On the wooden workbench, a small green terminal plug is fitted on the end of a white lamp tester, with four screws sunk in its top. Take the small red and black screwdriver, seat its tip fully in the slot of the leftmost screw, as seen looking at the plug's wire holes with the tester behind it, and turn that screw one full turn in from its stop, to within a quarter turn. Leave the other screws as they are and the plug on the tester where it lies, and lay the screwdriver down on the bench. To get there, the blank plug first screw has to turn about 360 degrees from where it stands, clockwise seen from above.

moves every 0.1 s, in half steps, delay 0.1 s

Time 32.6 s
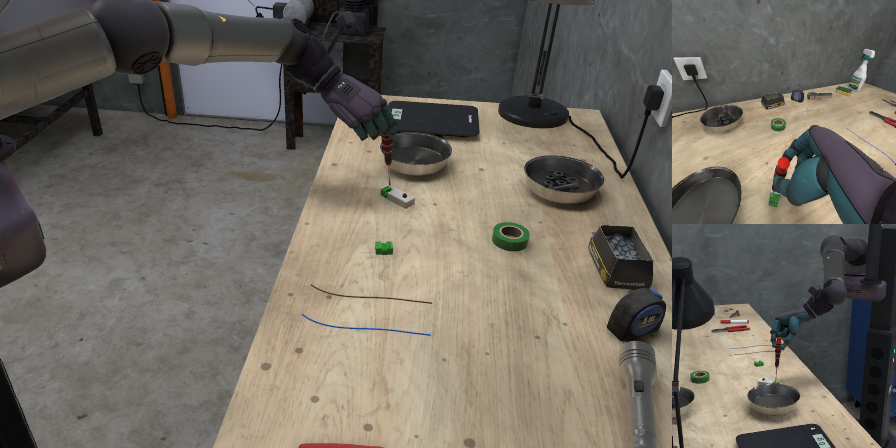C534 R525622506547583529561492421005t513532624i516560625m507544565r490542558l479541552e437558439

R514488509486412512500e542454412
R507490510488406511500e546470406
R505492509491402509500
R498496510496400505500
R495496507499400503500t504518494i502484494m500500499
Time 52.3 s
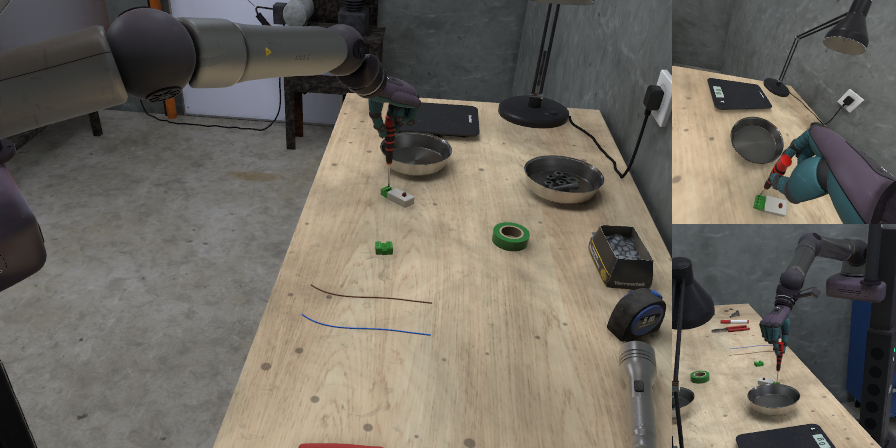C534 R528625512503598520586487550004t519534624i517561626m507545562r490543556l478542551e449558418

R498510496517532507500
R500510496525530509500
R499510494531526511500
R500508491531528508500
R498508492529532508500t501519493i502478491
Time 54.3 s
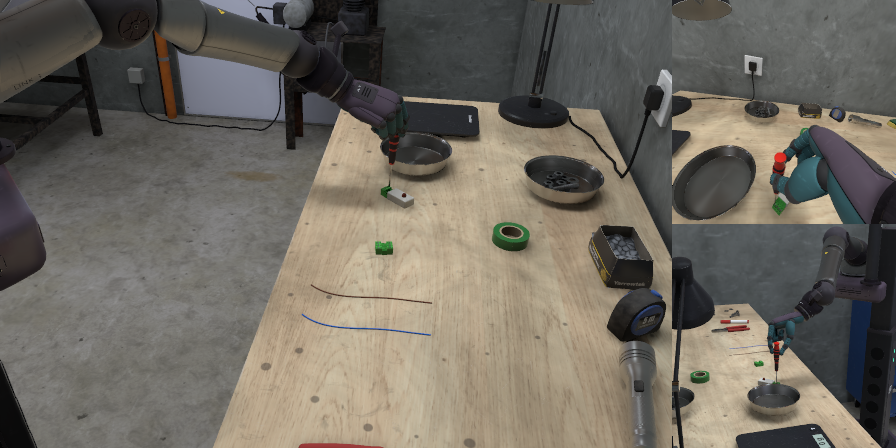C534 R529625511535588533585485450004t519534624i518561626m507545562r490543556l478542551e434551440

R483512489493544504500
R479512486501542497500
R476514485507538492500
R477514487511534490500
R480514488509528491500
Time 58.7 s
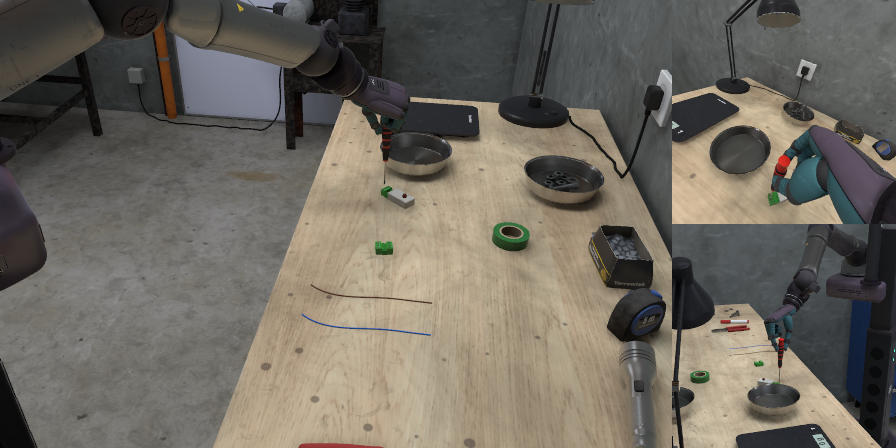C534 R526623510507592538599489508005t515533624i516560626m507545563r490543556l478542551e443544422

R493506499505420493500
R495510496507422492500
R496516493507424492500
R498520492506428495500
R496522493504438495500
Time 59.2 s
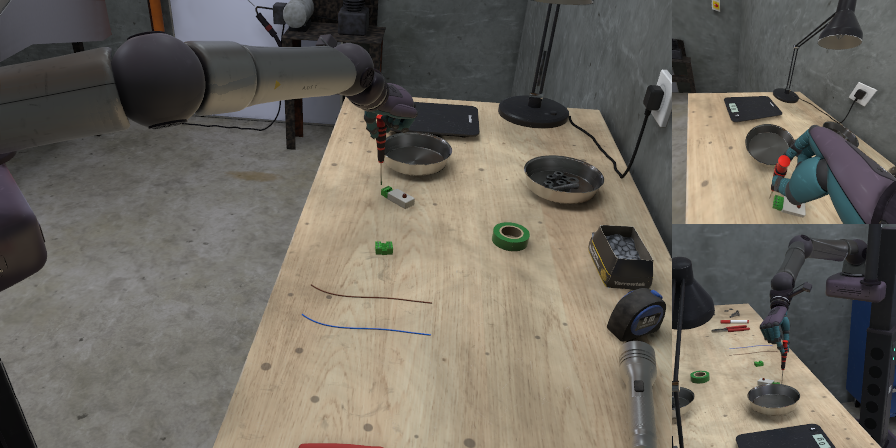C534 R524625511489592538581486557005t515533624i516560626m507545563r490543556l478542551e454564406

R495520496503452496500
R494514497
hold
R495502498502494499500
hold
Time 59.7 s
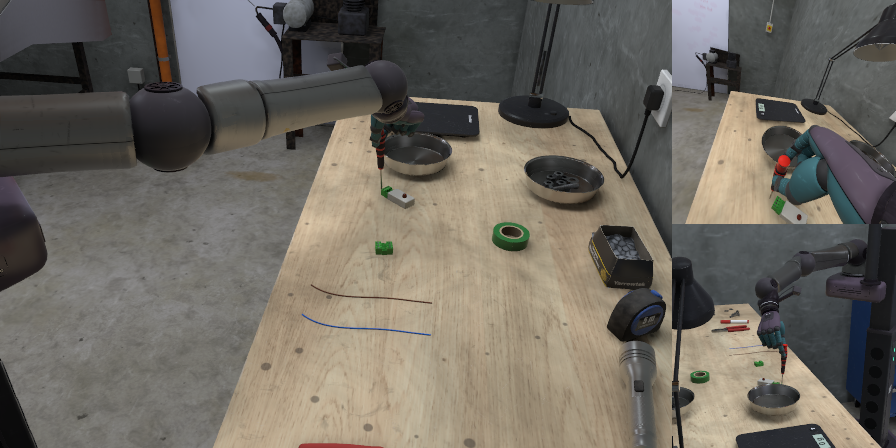C534 R523628511480591535560483578005t515533624i516560626m507545563r490543556l478542551e452577411

hold
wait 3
R496502497
R496504497
Rt503518494
R497506499
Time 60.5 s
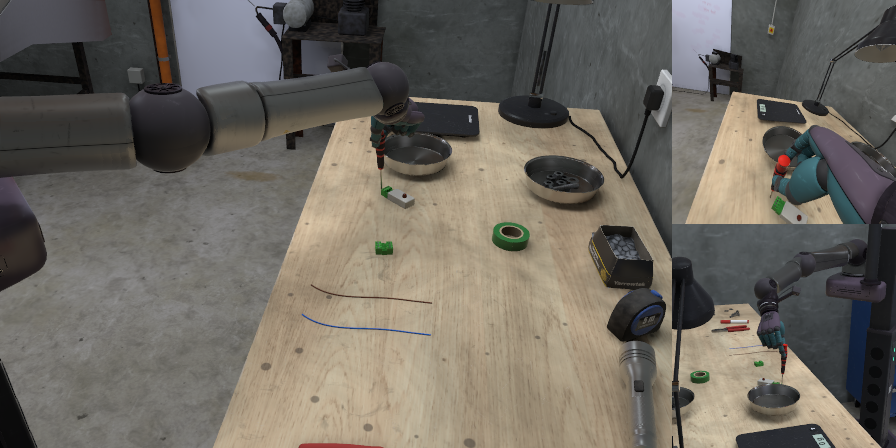C534 R523628510480591536560483578005t515533624i516560626m507545563r490543556l478542551e452578412

R496508500
R497498499
R495498498
hold
hold
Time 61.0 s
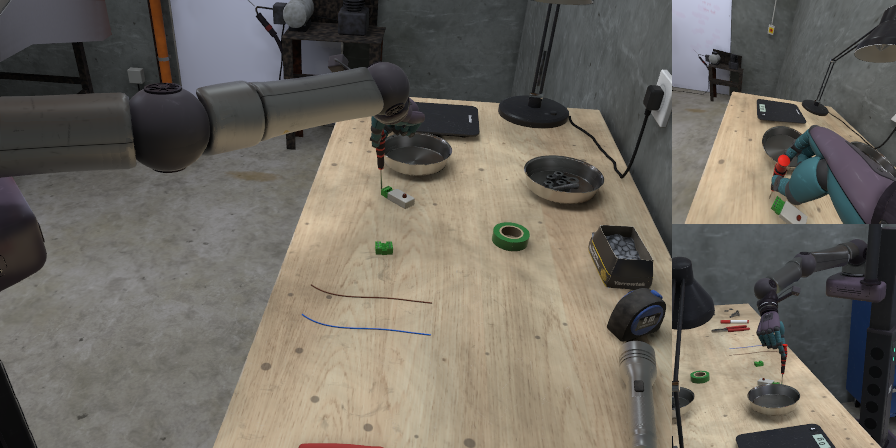C534 R524628510480591536560483578005t516533624i516560625m507545563r490543556l478542551e452578412

hold
hold
R508500489501502497500
R521502475503502494500
R537510458506504490500
R545516447507506487500
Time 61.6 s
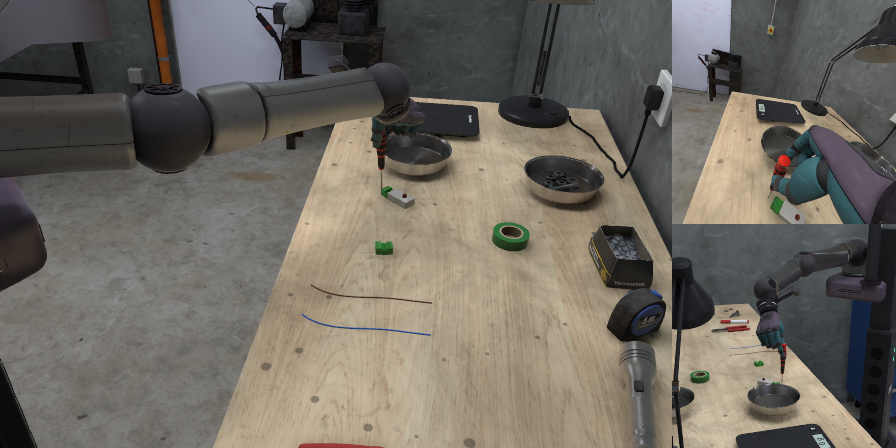C534 R525628509481591536560482578005t516533624i516560625m507545563r490543556l478542551e453578411

R539516459496502479500
R526512484481498472500
R514504506466494466500
R506500520459492461500t500518494
R502496521458492459500
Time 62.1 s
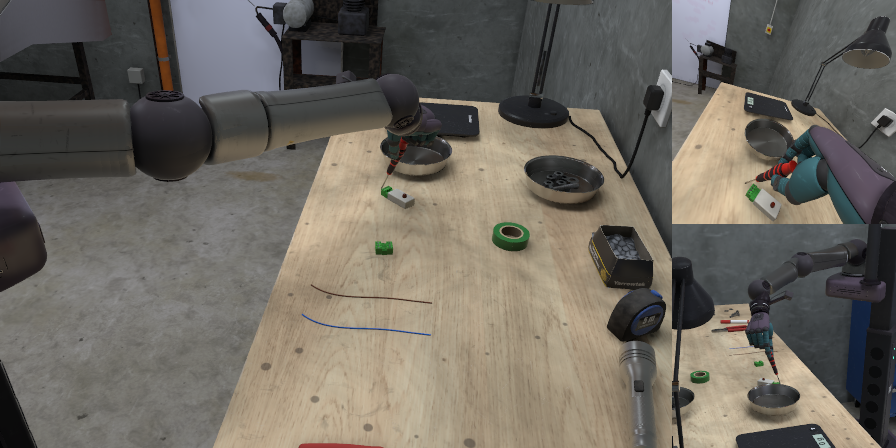C534 R532630503493595532557478579005t517533625i516560625m507545563r490543556l478542551e453578409

R502494521459490456500
R502496521459488456500
R502498521461486455500
R499500521464488453500
R495500516470488450500e494470514
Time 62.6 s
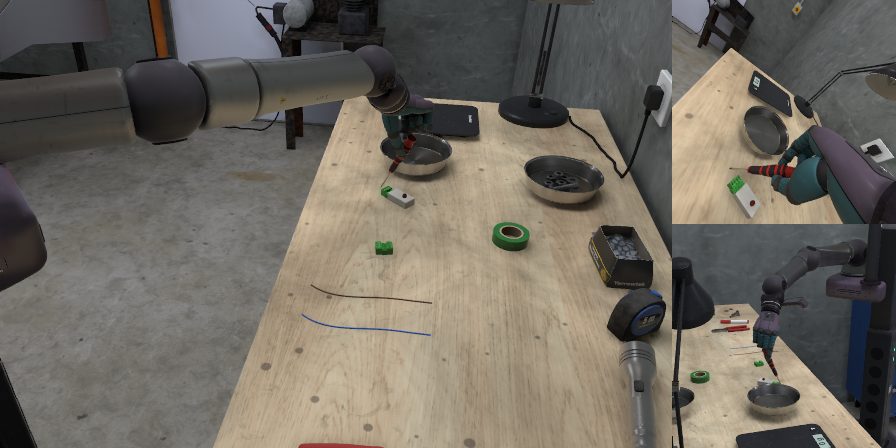C534 R535631507519598505546486588005t516533624i516560625m507545563r490543556l478542551e450571418

R493502513475490452500
R489500508481488456500
R480496508488490468500
R467490510494492480500
R458486511498494492500
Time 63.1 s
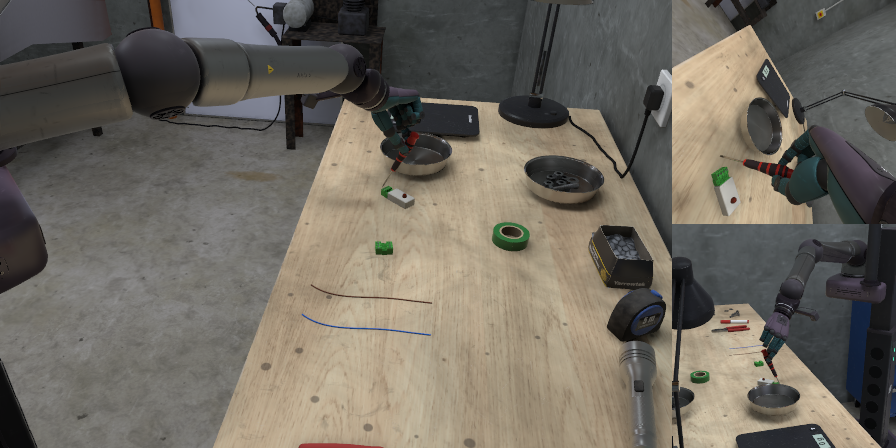C534 R535630509547588492536489593005t516533624i516560625m507545563r490543556l478542551e449563419

R453486509500494496500
R459486503505496493500
R467486493510500488500e487438498
R473486487512500485500e487440500
R481488485511494492500e494458489
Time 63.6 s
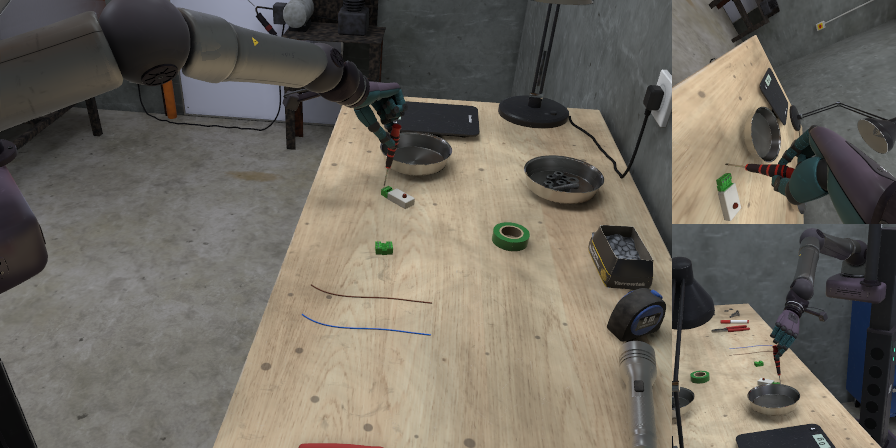C534 R528628511553584495532486594005t516533624i516560625m507545563r490543556l478542551e447553419

R490488489506484499500e506488477
R503490494503480505500e523526466
R512488498500478509500e530554453
R515488503499478512500e532578454
R517490502498478514500
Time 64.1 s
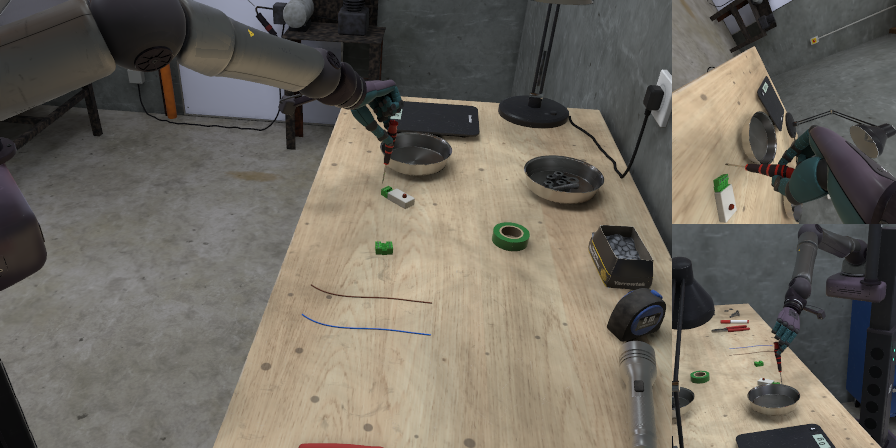C534 R527626510555584502524481595005t516533624i516560625m507545563r490543556l478542551e449550414

R517488502498476517500
R519490501497476515500
R514490502497462511500
R509490504496444502500
R497490499502428490500
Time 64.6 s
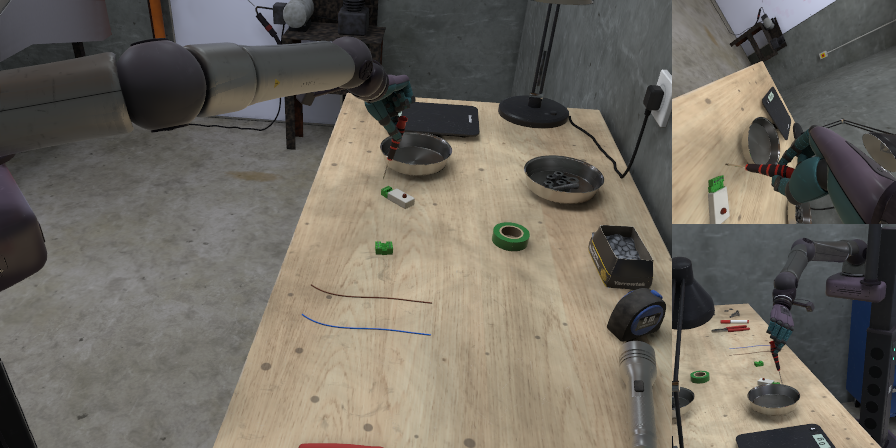C534 R531624511545589508511485598005t516533624i516560625m507545563r490543556l478542551e453566411

R487492493507420478500
R475494486510418468500
R469496484513420460500
R464500478515426456500
R462506475517436455500
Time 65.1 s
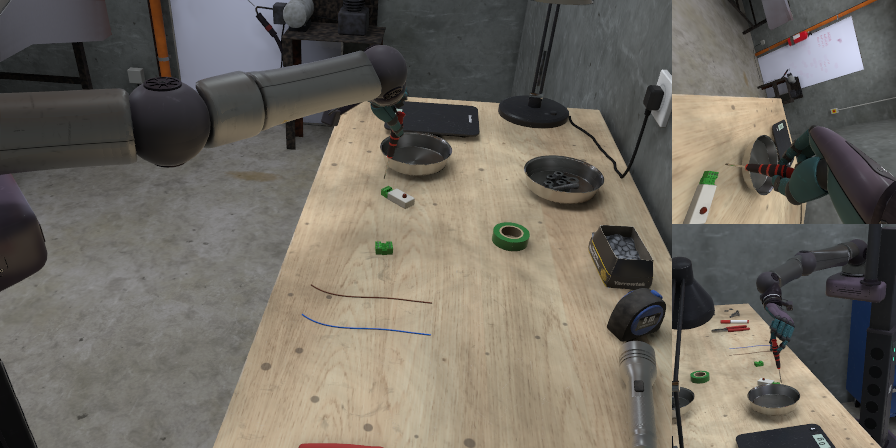C534 R529622511546582533462485591005t516533624i516560625m507545563r490543556l478542551e452577412

R468506474517448464500
R475506479513460473500
R485502488508472485500
hold
hold
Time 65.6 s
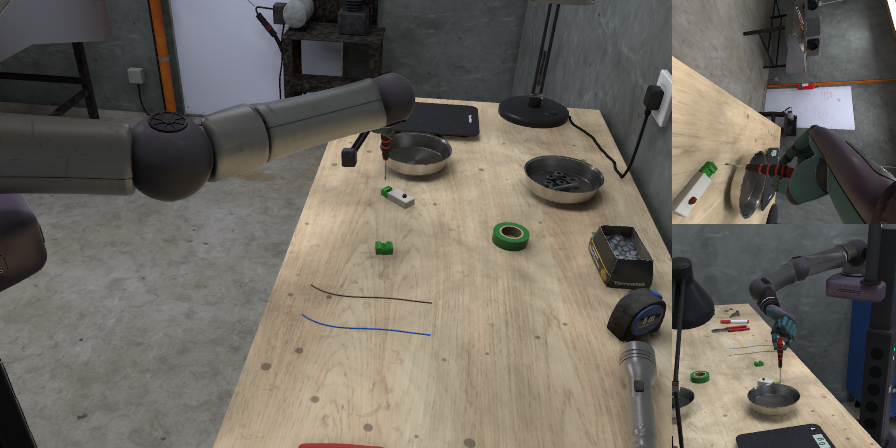C534 R525623508548567557430489571005t516533624i516560625m507545563r490543556l478542551e454583404

hold
Rt500518494
hold
hold
hold
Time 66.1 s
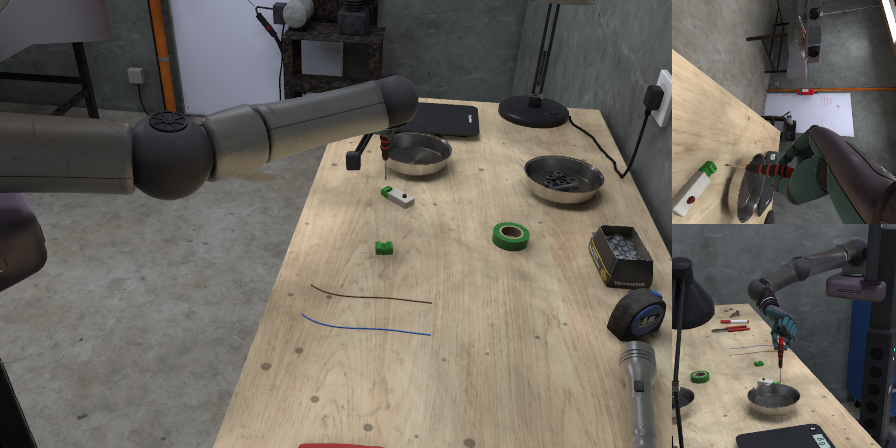C534 R524623508546566559428490569005t515533624i516560625m507545563r490543556l478542551e454583405

Rt501517494i503483494
Rt501515495i502485495
Ri502486495
Rt501513496i502487496
hold
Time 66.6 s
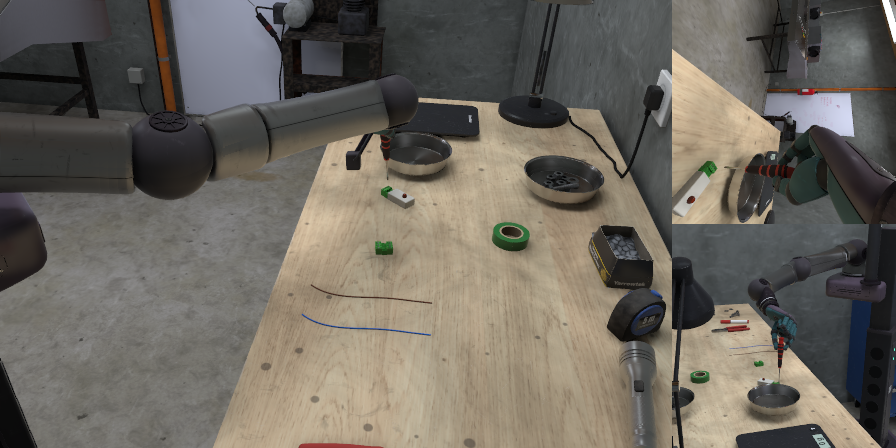C534 R524623508546567558428490569005t514533624i515560626m507545563r490543556l478542551e454583405

Rt501512496
Ri502488496
Rt502512497
R496498497
R495500491499496498500
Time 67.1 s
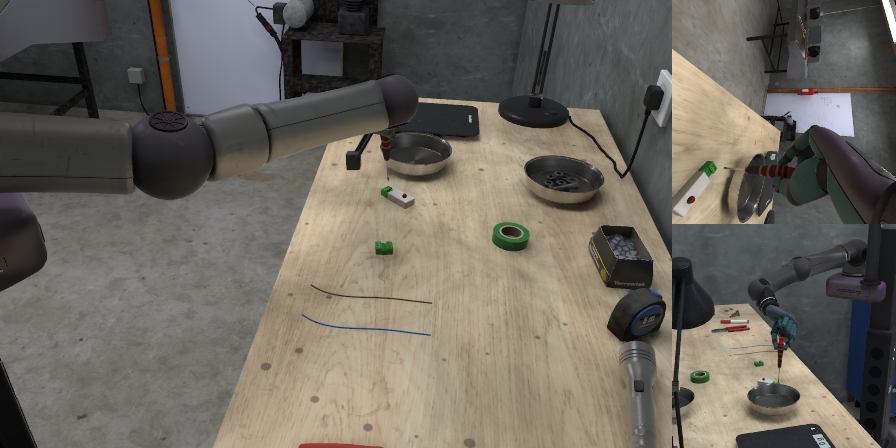C534 R524623508546567558428490569005t514532624i516560626m507545563r490543556l478542551e454583405

R495504482498494496500t501512497
R496506479497492495500i502489497
R495508482
hold
R495504496
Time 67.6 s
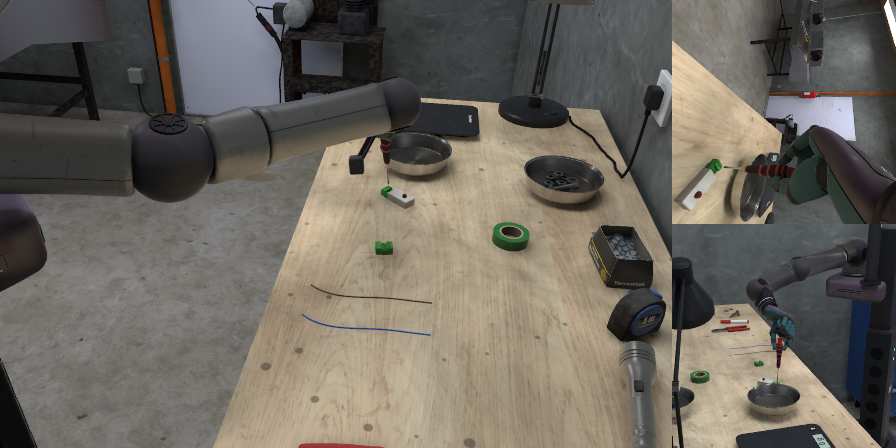C534 R524624506546566559426492566006t515532625i516560626m507545563r490543556l478542551e454583404

R496502497500498500500
hold
hold
hold
R496496502
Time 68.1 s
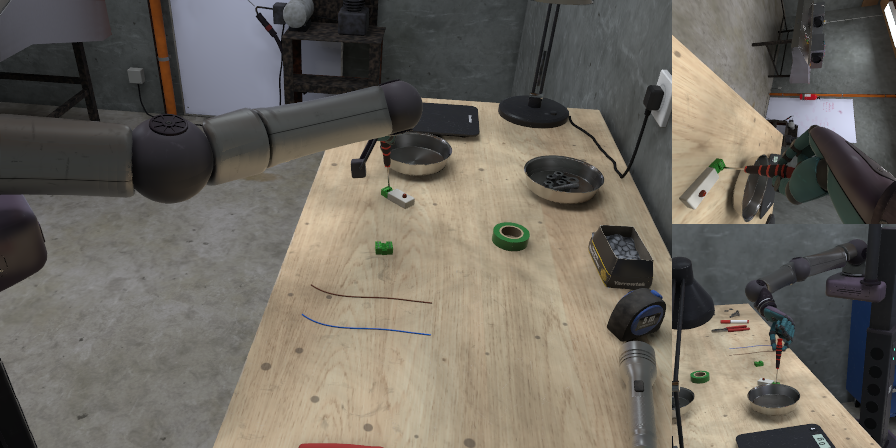C534 R524625505545566560425492566005t515533625i516561626m507545563r490543556l478542551e454584404

hold
hold
Rt502511497
hold
hold
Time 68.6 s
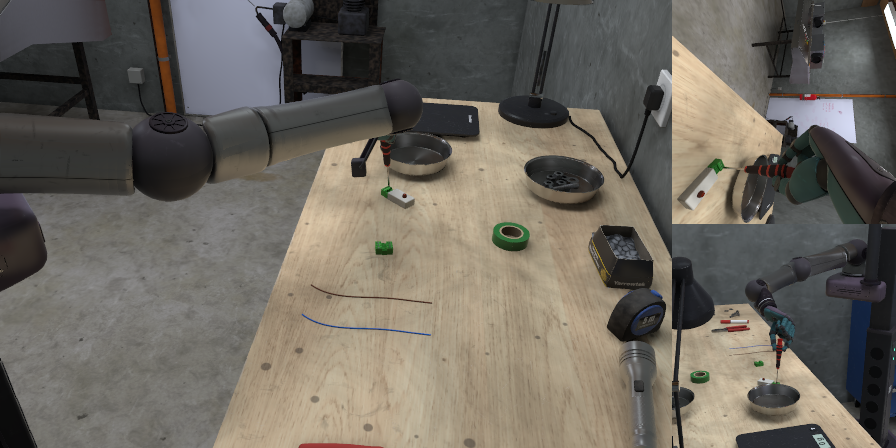C534 R524625505545566560425492565005t515533625i516560626m507545563r490543556l478542551e454583405

hold
R496500500
hold
R496502500
R497502499
R497502499
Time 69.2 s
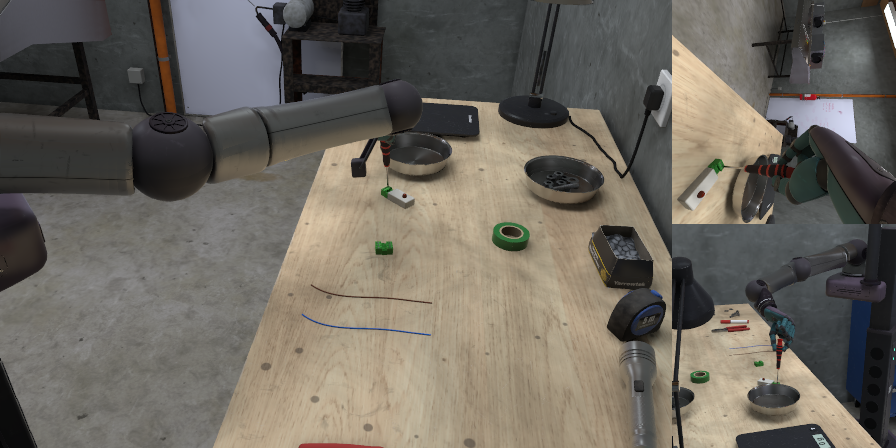C534 R524625506545566560425492565006t515532625i516560626m507545563r490543556l478542551e454584405

R497504499
hold
R497498499
Rt503511496i501489496
hold
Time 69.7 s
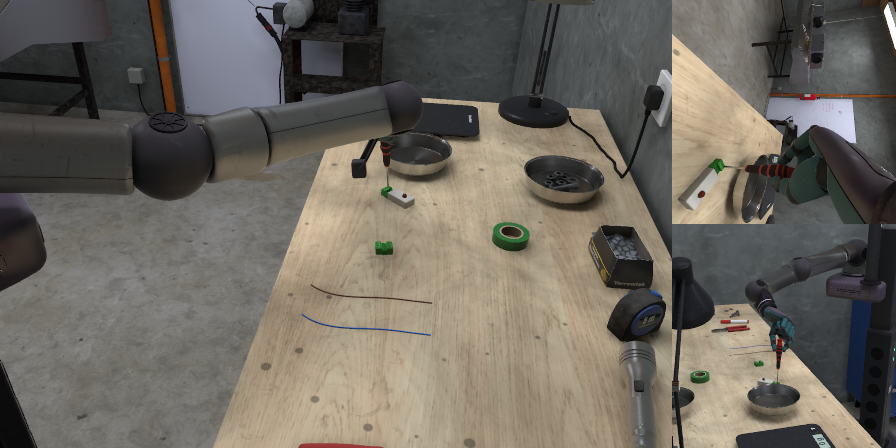C534 R524625506545566560425492565005t515532625i516560626m507545563r490543556l478542551e453584405

hold
R495498498
hold
hold
R495494498
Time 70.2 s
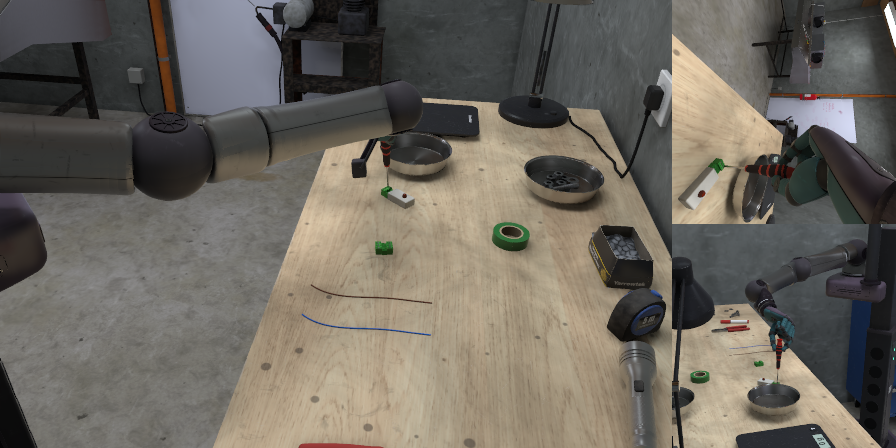C534 R524625506545566560425492565006t516532624i515560626m507545563r490543556l478542551e453583405

R495492498
hold
hold
hold
hold
hold
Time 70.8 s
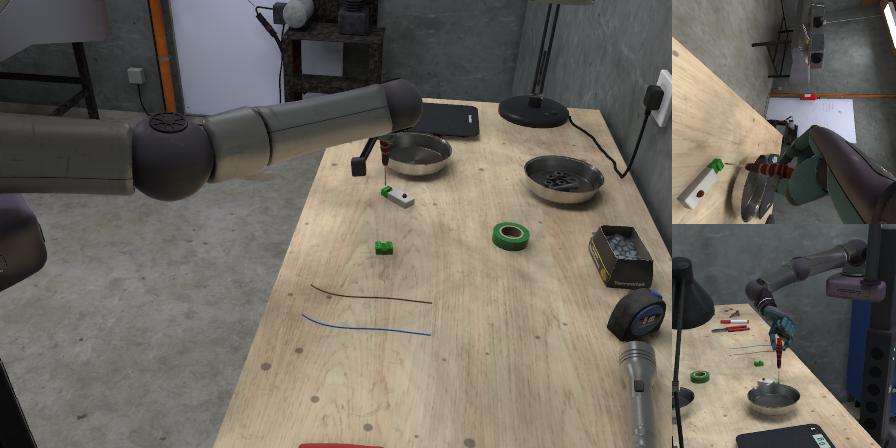C534 R524625505545566560425492565006t516532624i515560626m507545563r490543556l478542551e454583404

R496496500498500496500
R497496499496498493500t500511497
R497496499495498491500
R497498499495496491500
hold
hold
